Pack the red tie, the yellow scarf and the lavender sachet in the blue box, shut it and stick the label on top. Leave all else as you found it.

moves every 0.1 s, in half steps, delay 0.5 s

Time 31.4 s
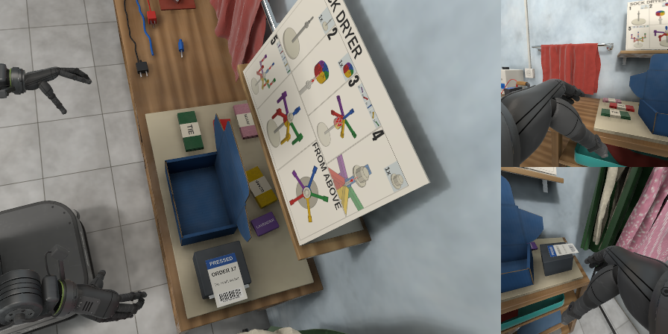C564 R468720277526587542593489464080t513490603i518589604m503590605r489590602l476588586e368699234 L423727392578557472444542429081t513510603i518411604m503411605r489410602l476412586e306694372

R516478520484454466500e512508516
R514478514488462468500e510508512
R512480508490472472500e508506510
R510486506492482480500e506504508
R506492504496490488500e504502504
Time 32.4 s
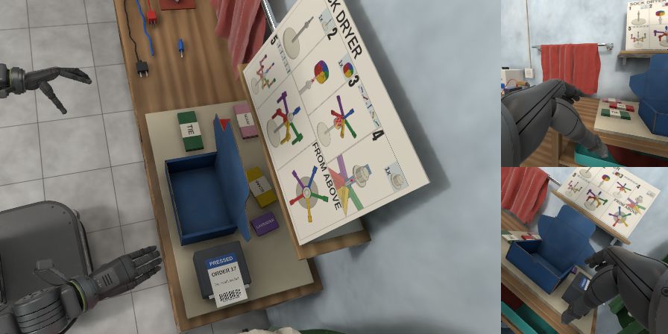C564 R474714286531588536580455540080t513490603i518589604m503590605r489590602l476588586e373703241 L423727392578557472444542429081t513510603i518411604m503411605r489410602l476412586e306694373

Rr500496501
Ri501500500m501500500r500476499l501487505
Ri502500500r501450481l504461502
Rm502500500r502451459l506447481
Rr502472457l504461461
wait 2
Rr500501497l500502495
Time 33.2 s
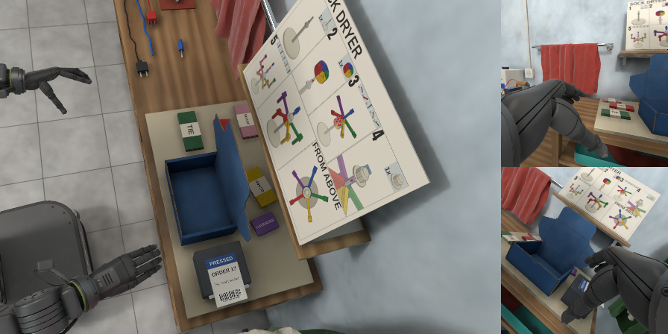C564 R474714286532588536579455541080t513490603i518589604m504590605r489573603l477579590e373703241 L423727392578557472444542429081t513510603i518411604m503411605r489410602l476412586e306694373

Rr500500499l501501497 L502498498
Rr500500499l500501498 L514492488502508502500
Rl501500499 L534480466508522506500
L554466444516540512500e532502594
R500500500 L558458432528550520500e550496632
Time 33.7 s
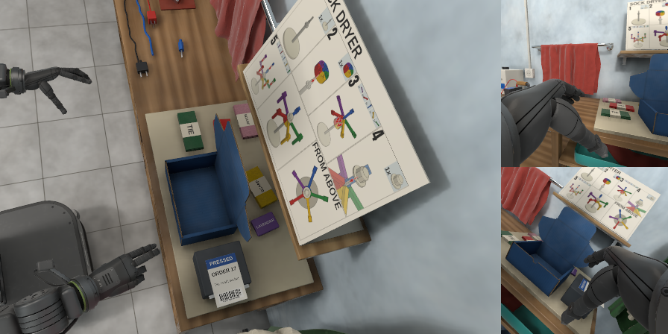C564 R474714286532588536579455541080t513489603i520589604m505590605r491533557l482532553e373703241 L423727392578557472444542429081t513510603i518411604m503411605r489410602l476412586e306694373

L548458434538550526500e562480658
L528462454548542528500e568460664
L508468480554530526500e566442654
L494472504550518520500e556434630
L490478516540508514500e542440596
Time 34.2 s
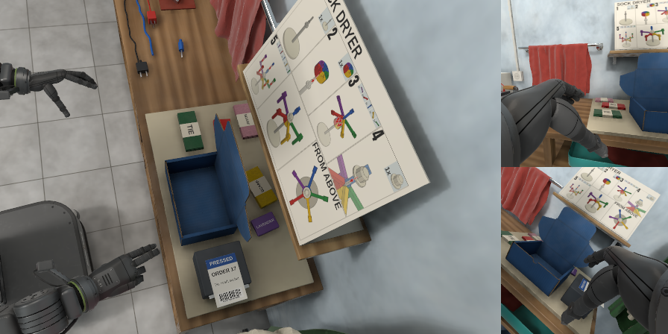C564 R474714286532588536579455541080t513489603i520589604m505590605r491534556l482533550e373703241 L430723385570562464432543441081t513510603i518411604m503410605r489410602l476412586e312695386

L490484516526502506500e526458558
Le512478528
hold
L500498500
hold
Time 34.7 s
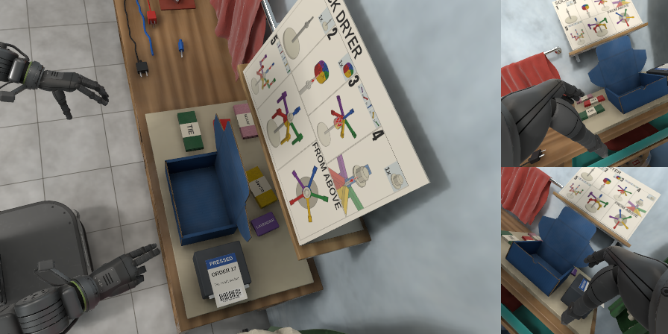C564 R474714287532588536579455541080t513489603i520589604m505590605r491534556l482533550e373703241 L434716379547585477412542477081t513510603i518411604m503410605r489410602l476412586e324684416

hold
hold
Lr500503501
Li501500500m501500500r500520500l501510505
Li502500500r501549484l504536503
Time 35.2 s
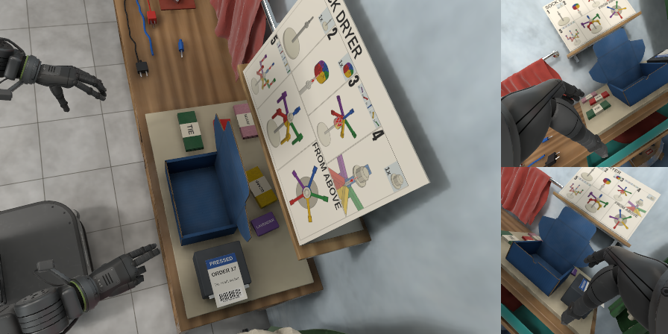C564 R474714286532588536579455541080t513489603i520589604m505590605r491534556l482533550e373703241 L433715381546587483412543481081t513510603i518411604m503410605r489410602l476412586e326681419

Lm502500500r502550462l506553484
Lr502532458l504541461
Lr501509473l502517463
Ll501502482
Lr500500495l501500495
Lr500500498 B502500499
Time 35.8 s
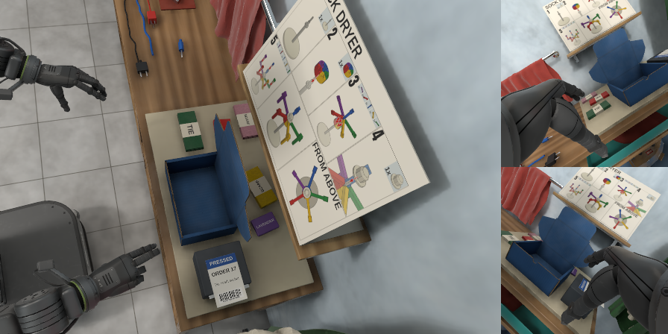C564 R474714286532588536579455541080t513489603i520589604m505590605r491534556l482533550e373703241 L433715381546587483412543481081t513510603i520411604m505410605r491464576l481460581e326681419

Lr500500498 B509501496
Ll500500499 B521503491
L504502502500500502500 B533505486
B544506482
Lr500499499l500499499 B551507479
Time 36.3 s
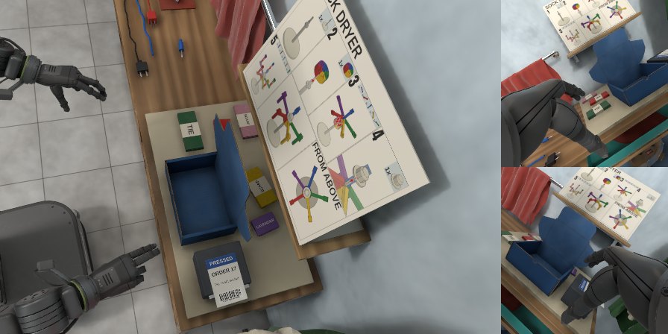C564 R474714286532588536579455541080t513489603i520589604m505590605r491534556l482533550e373703241 L433715381546587483412543481081t513511603i520411604m505410605r491467557l483468552e326681420

B555507477
B556507477
B553507478
B546506481
B537505485
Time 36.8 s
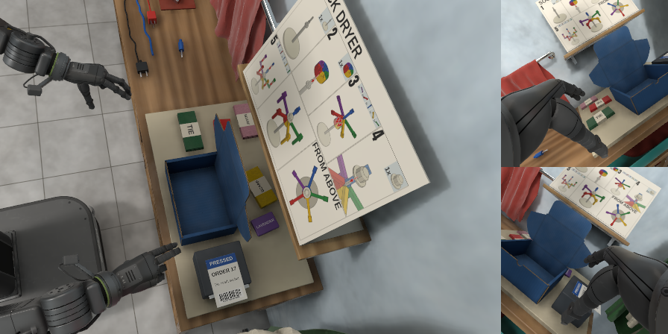C564 R489714289534588534582455536080t513489603i520589604m505590605r491534556l482533550e387703249 L454715385544588481410542486081t513511603i520411604m505410605r491467556l482468551e350681430

B526504489
B513502494
hold
hold
hold
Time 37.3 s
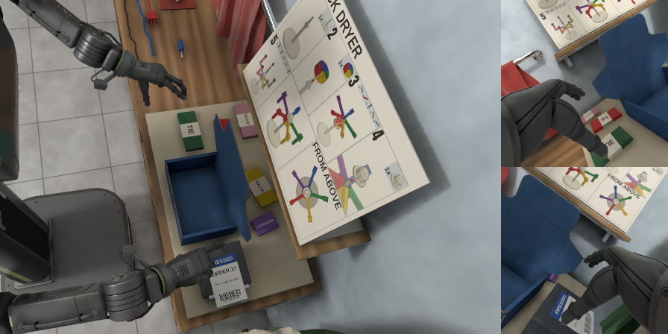C564 R512714291536588531584455530080t513489603i520589604m505590605r491534556l482533550e405703259 L485715390542588477409542493081t513511603i520411604m505410605r492466556l482467550e383681442

hold
hold
hold
hold
hold
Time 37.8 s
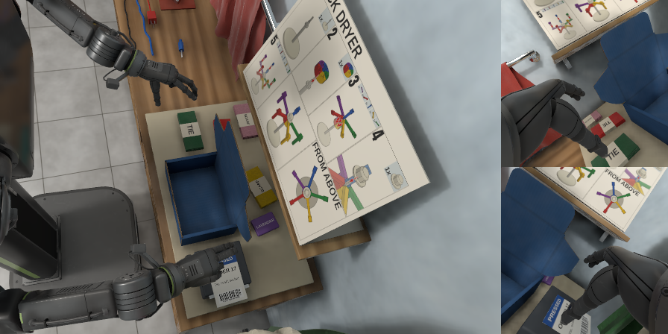C564 R514714290537588531584455529080t513489603i520589604m505590605r491534556l482533550e408703260 L487715389543588477410542494081t513511603i520411604m505410605r492466556l482467550e387681443

R498500498 L498500498
R500510500e500512500 L500510500e500512500
R500528500e500528500 L500528500e500528500
R500546500e498542500 L498544500e500544498
R498556498e498548500 L498556498e497552496
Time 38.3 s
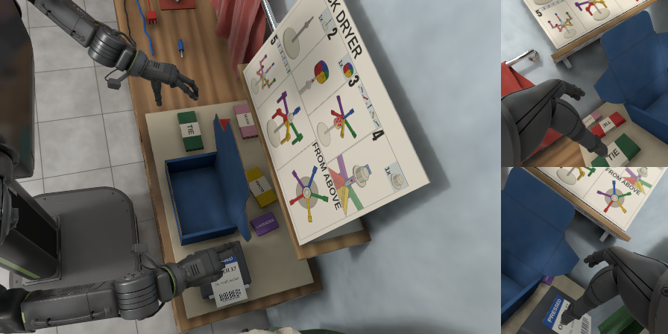C564 R514714290536588531584455529080t513489603i520589604m505590605r491534556l482533550e408703260 L487715390542588477410542494081t513511603i520411604m505410605r492466556l482467550e388681444

R498560498e498550500 L498560498e497554496
R498556498e498550500 L500556498e500554498
R498548500e500550500 L500548500e500550502
R498532500e504548499 L500532500e503542506
hold
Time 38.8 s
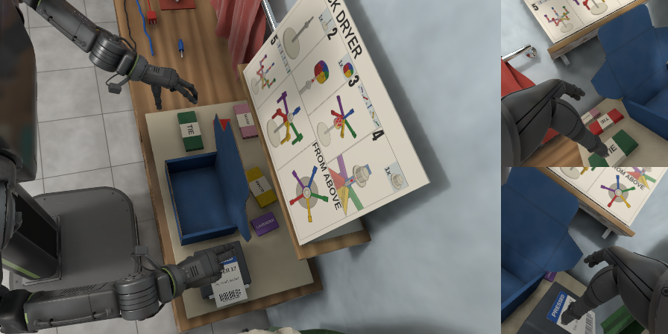C564 R514721291536588531584455529080t513489603i520589604m505590605r491534556l482533550e408709260 L488722390542588477409542494081t513511603i520411604m505410605r492466556l482467550e387688443

R500504498
hold
hold
hold
L534522499495498507500
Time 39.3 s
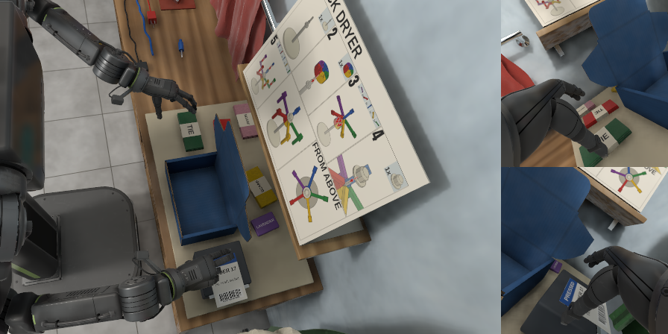C564 R514731291536588531585455529080t513489603i520589604m505590605r491534556l482533550e408719260 L488732390542588477410542494081t513511603i520411604m505410605r492466556l482467550e388698443

L569544502488498516500
R500500500 L595558502485496522500
L602562504486496526500
L601562500488496530500
L599562500490494532500
L595558498493494533500
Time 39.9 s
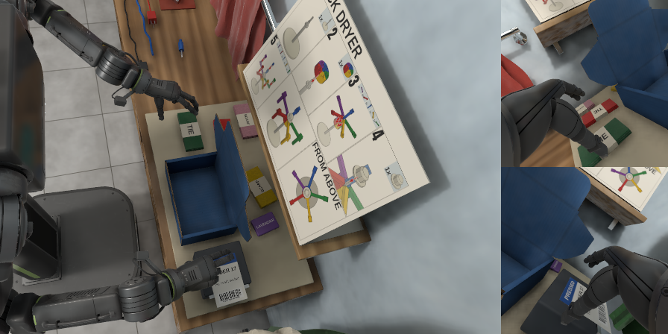C564 R514730290537588531584455529080t513489603i520589604m505590605r491534556l482533550e408719260 L493735390539588475408538492081t513511603i520411604m505411605r492466556l482467550e393701443

L585552498497496533500
L556532498499498522500
hold
L504502499
hold
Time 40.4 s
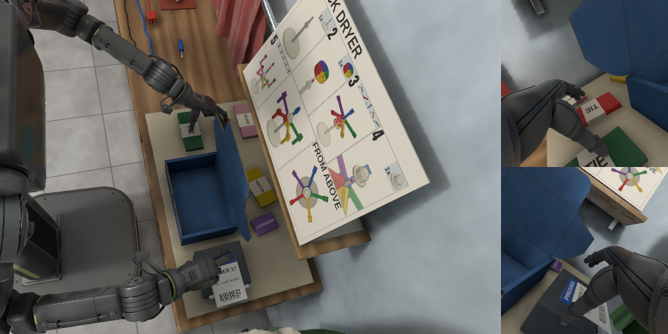C564 R514731290536588531584455529080t513489603i520589604m505590605r491534556l482533550e408719260 L517751390517593467402513485081t513511603i520411604m505410605r492466556l482467550e418706438

hold
hold
hold
L500520500t500495501i500508501m500506500
L500536498t500489501i500514501m500511500
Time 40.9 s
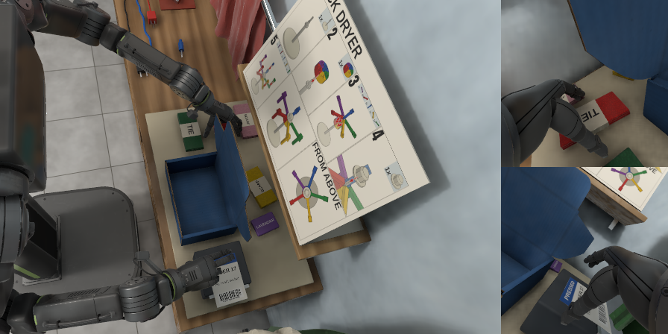C564 R514730290537588531584455529080t513489603i520589604m505590605r491534556l482533550e408719260 L521754390510594467401506485081t513511603i520411604m505410605r492466556l482467550e427706434

L498534498t500489501i500514501m500512500
Lt500488500i500511500m500512500
Lt500488500i500497500m500512500
Lt499486500m500512500
Lt499486501m500512500
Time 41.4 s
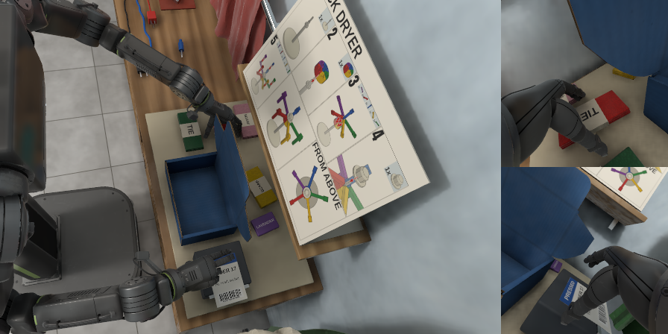C564 R514731290536588531584455529080t513489603i520589604m505590605r491534556l482533550e408719260 L522758390510594467401506485071t513503605i520421605m505419605r492466556l482467550e427707433

L500504500t499486501m499505500
L500488500t499496500m499501500
L492468501500500498500t499493500i500503500m499503499r500500499
L460448506492508489500t500490499i500506500m500508498r500500497l500500498e460476544
L423440509485514480500t501486499i500508501m500510498e421462566
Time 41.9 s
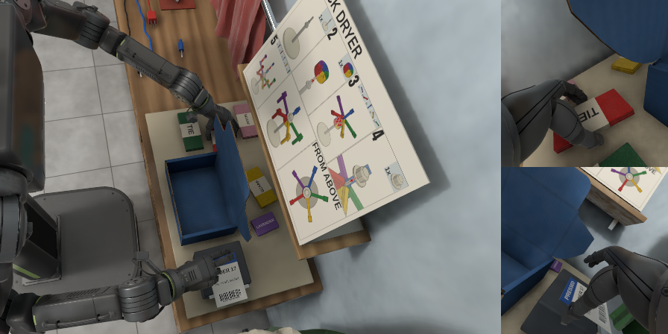C564 R514731290536588531584455529080t513489603i520589604m505590605r491534556l482533550e408719260 L522758390510594467401505485058t513496605i520420605m506431606r492466556l482467550e427707433

L399434500482516472500l501500498
L399432484483512468500t500486499i500505500m500512498r500500498l501499498
L413432456487504466500r500500498
L431434431491496465500t499486498m500513497r500500498l500500498
L454440408496490470500t499485498r500500498l500500498
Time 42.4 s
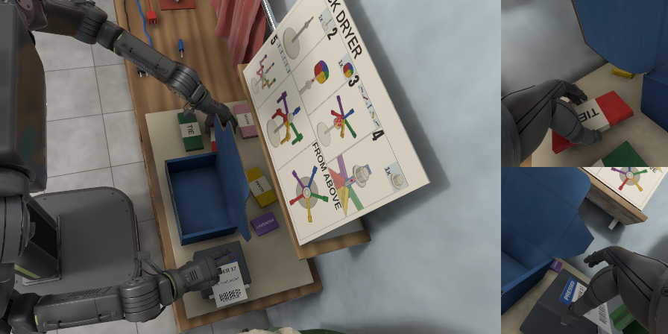C564 R515731290536588531584455529080t513489603i520589604m505590605r491534556l482533550e408719260 L516752390514592463401510488052t513492605i520426606m505430605r492466554l482467548e421704439

L474450393501486476500
L495462380504484485500m500512498r500500498l500500498
L510474373507484493500
L521484368510484503500e540568345
L528490369514482510500r500499499l500499499e559552346
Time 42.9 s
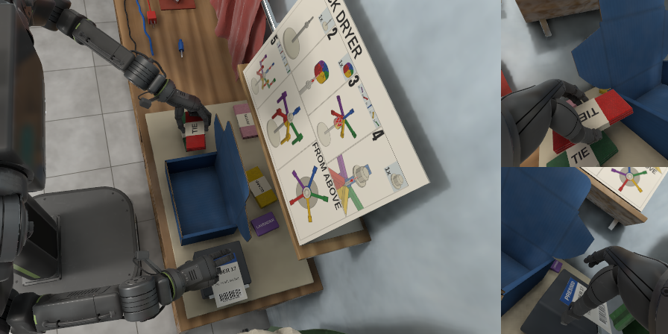C564 R514731291536588531584455529080t513489603i520589604m505590605r491534556l482533550e408719260 L499737380535583456406533489049t513491605i520429606m505431605r492466551l482466546e399707437

L532496374514482514500e580532367
L530500389514484516500e580514383
L520500426510488511500e555504421
L509498464i499502500r500499499
hold
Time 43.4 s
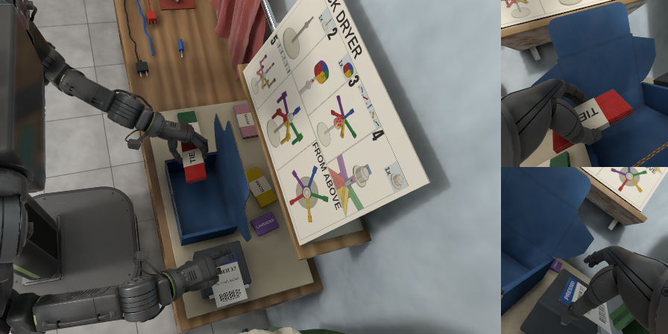C564 R514731290536588531584455529080t513489603i520589604m505590605r491534556l482533550e408720260 L502732352543584466410538479049t513491604i520429606m505431606r492466549l482466544e402724404

hold
hold
hold
hold
L496498503
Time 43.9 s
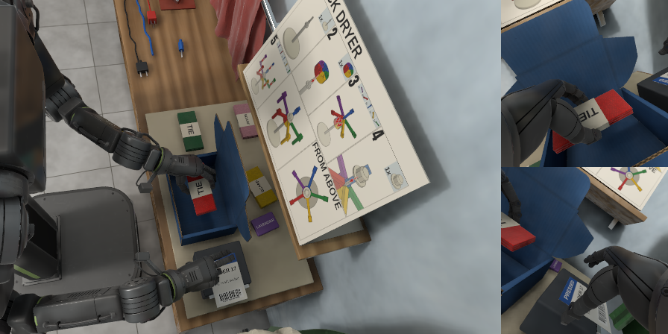C564 R514731290536588531584455529080t513489603i520589604m505590605r491534556l482533550e408720260 L506732337539589476409533474049t513491604i519429606m505431606r492465547l482465543e413726388

hold
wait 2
L502540502496500517500
L507584503492500531500
L511614505490500540500
L511616505488500540500e525496503
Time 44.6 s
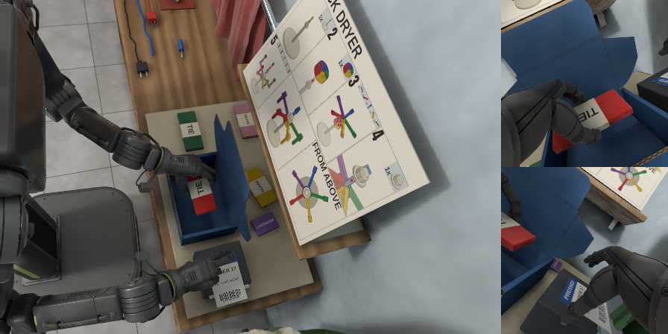C564 R514731290536588531584455529080t513489603i520589604m505590605r491534556l482533550e408720260 L506732337539589475409533474049t513491604i519429606m505431606r492465547l482465543e412726389

L505592505492500527500e527496516
L501562504e524496525
L499532504499500504500e513498520
L498512502e508498511
Lm500511498r499499499
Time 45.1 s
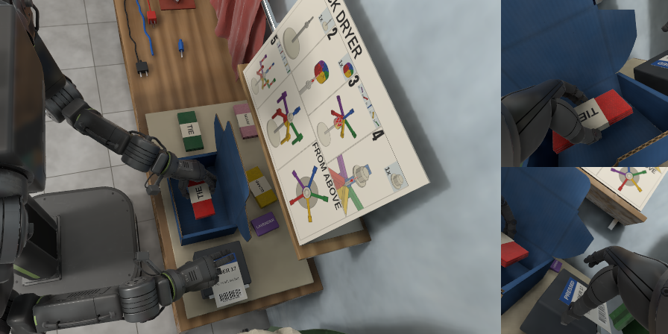C564 R515731290536588531584455529080t513489603i520589604m505590605r491534556l482533550e408720260 L507750337520593470404512473049t513491604i519429606m505431606r492465547l482465543e415726388

hold
hold
Lt500493500i500501500m500505499
Lt500501500i500501500m500501500r501500500
Li500499500m500499500
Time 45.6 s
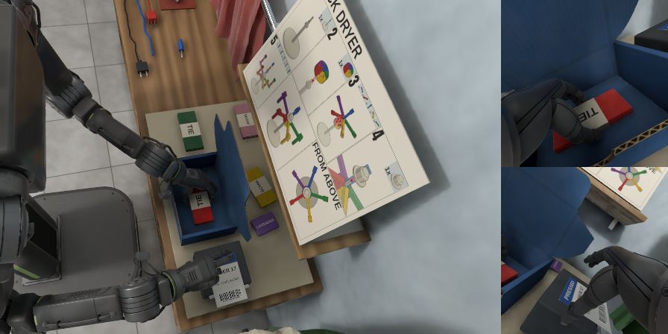C564 R514731290536588531584455529080t513489603i520589604m505590605r491534556l482533550e408720260 L508758338514594468404505473049t513491604i519429606m505431606r492465547l482465543e418725391

Lt500501500i500498500m500498500
Lt500501500i500497500m500497500
Lt499502500i500497500m500497500
Lt499509500i500491500m500490500r499500502l500500502
Lt498517499i500489500m499483500r499501503l500501503
Lt498518497m499483499r500502506l501502503
Lt498515496i500496499m500493499l501501504
Lt500502499r500500503l500500503
L498498500t500496502m500503501r500500502
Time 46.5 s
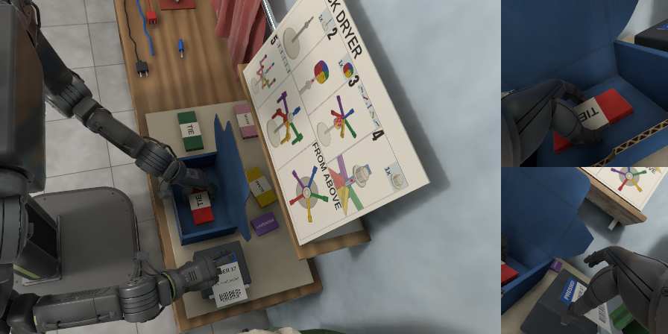C564 R514731290536588531584455529080t513489603i520589604m505590605r491534556l482533550e408720260 L508758338514594468404505473055t514494605i519425606m506427605r492464547l482465543e419725391

L498486500t500494502r500500502l500500501
L498466500m500502500l500500501
L492448513497504496500
L483438535492510489500
L473436554490516483500l501501501
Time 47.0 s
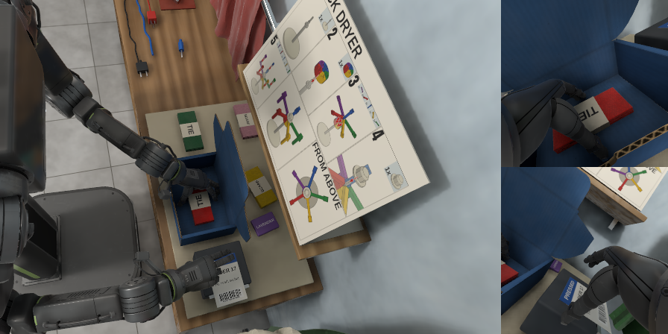C564 R515731290536588531584455529080t513489603i520589604m505590605r491534556l482533550e408720260 L508758338514594468404505473081t512511603i520415605m505412605r492466554l482467548e418725391

L467434565487518482500
L466436570487518482500
L468438571488516484500e465472604
L468440575490516485500e467462608
L470440585492514485500e466450614
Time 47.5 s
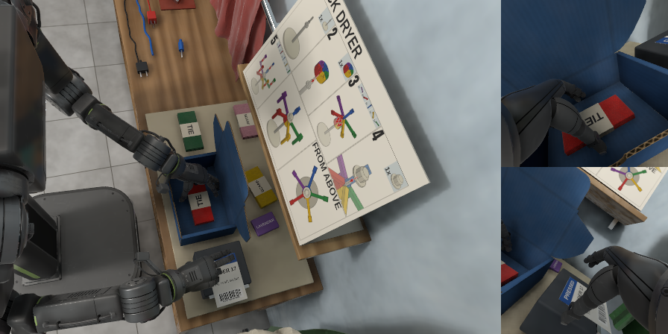C564 R515731290536588531584455529080t513489603i520589604m505590605r491534556l482533550e408720260 L505748342517592464403509477081t512507604i520414605m505414605r492466555l482467550e416725398

L473444595492514487500
L477450604495512491500
L485458605497508494500
L496468600500506498500
L511482593502506500500
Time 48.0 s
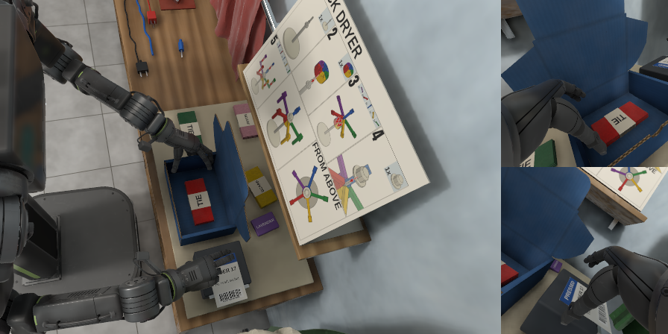C564 R514731290536588531584455529080t513489603i520589604m505590605r491534556l482533550e408720260 L499734359523586455403520488081t512507604i520414605m505414605r492466555l482468550e407718421

L527494591502506502500
L549504586505506505500
L570514579507508507500
L591524568507512509500
L604530552509518509500
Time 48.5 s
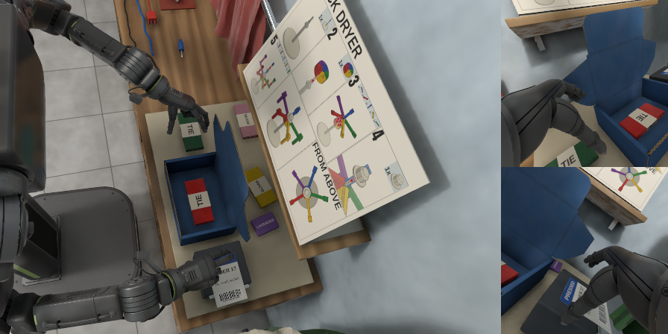C564 R514731291536588531584455529080t513489603i520589604m505590605r491534556l482533550e408720260 L496725381524584451403524495081t512507604i520414605m505414605r492466555l482468550e402700444

L608532535509520509500
L604530519509522509500
L580522509507518507500
L544512500
hold
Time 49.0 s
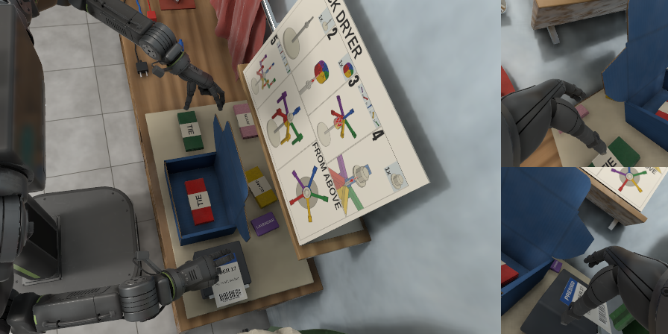C564 R514731291537588531584455529080t513489603i520589604m505590605r491534556l482533550e408720260 L510729397516587453402519502081t512507604i520414605m505414605r492466555l482468550e415691451

hold
L498498498
hold
R495500523503500506500t500505501i500492501m500495500e507502503 L479498493501498492500
R489500562508502515500e512508516 L443498482503494479500
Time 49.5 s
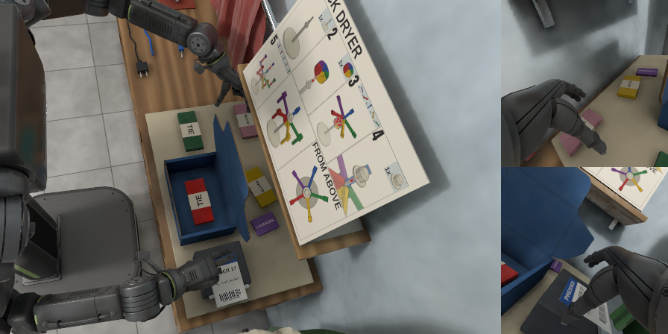C564 R515731290536588531584455529080t513489603i520589604m505590605r491534556l482533550e408720260 L528734401505590456402514516081t512507604i520414605m505414605r492466555l482468550e431692446

R484500597513502520500t500504501m500495500e522512523 L411494472504492469500
R480498614515502522500t500505500m500495500e529512520 L398486466502492461500
R479500618513500522500t500506501i500498500m500498500e537512515 L402478464502492459500
R479502618511500521500t500517501i500492501m500493500r500500498l500500498e542512512 L410472463502492459500
R479504618511500519500t500503500i500498500m500498500r501500500l500500499e544512514 L416468464502492461500
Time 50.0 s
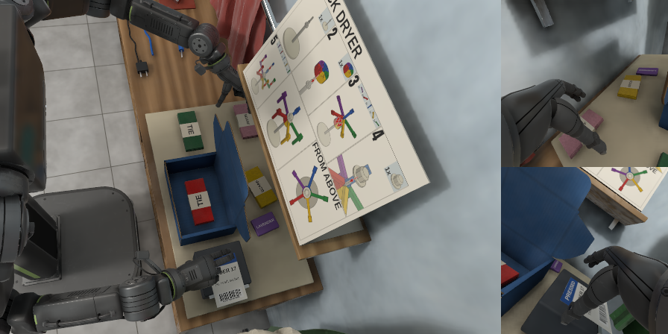C564 R514731293535588532585456528080t513492604i520584605m505587605r491534556l482533550e409720261 L526734401508590457402516515081t512507604i520414605m505414605r492466555l482468550e427692447

R477502619508500515500t500496499i500502500e547512517 L416464466504490461500
R475502619508502513500t500492499m500502500r500500501l500500501e548510523 L417456470509488462500
R472502617506502511500e551510531 L415450470513484464500
R472502613503502510500e550510537 L417444472516482467500
R473502607503504510500e549508543 L421442473518478471500
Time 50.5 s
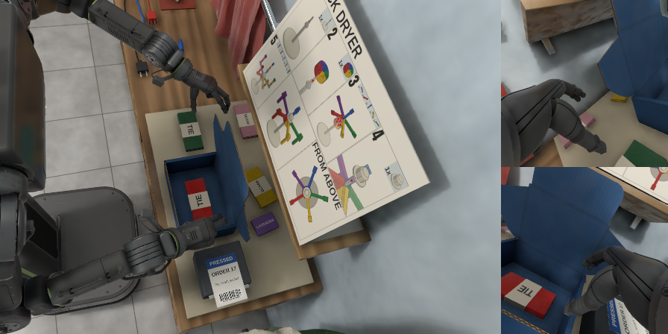C564 R509731321519589540593470523059t513506605i520576606m505579605r492534555l482533549e416723265 L505729393540583461412546509081t512507604i520414605m505414605r492466555l482468550e401698446

R478514584e544504526 L439452481515482480500
R485540551501502504500e532498497 L464472489510488488500
R493564523e512496482
R497576510e496498486
R495564511e491500495
